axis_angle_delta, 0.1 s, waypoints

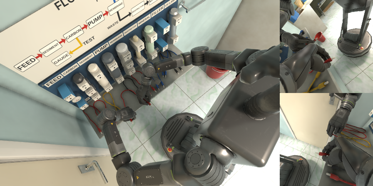R 382 72 38, -43 10 -90, 23 97 0, 7, tips 14 34 124, 23 56 126, 6 56 125, -11 43 56, -22 42 51. L 407 221 19, 0 0 -100, 46 89 0, 9, tips 15 -34 124, 24 -58 125, 6 -58 126, -10 -41 58, -22 -41 53. Base. Camera 151 279 972, 31 -23 -92, -79 -61 -11

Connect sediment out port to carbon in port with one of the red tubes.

right position: 0.0 0.0 0.0; rotation: -0.05 -0.82 0.57 0.8; gripper: 0.0; thumb: 0.2 1.2 -0.4; index: -0.2 -0.8 -0.3; middle: 0.0 -0.5 -0.3; ring: 0.1 -0.1 0.0; little: 0.0 0.0 0.0
left position: -0.2 0.2 -0.5; rotation: -0.01 0.05 1.00 2.6; gripper: 1.2; thumb: 0.0 0.1 0.0; index: 0.0 -0.1 0.0; middle: 0.0 -0.1 0.0; ring: 0.0 0.0 0.1; little: 0.0 0.0 0.0
base: -0.1 0.0 0.0
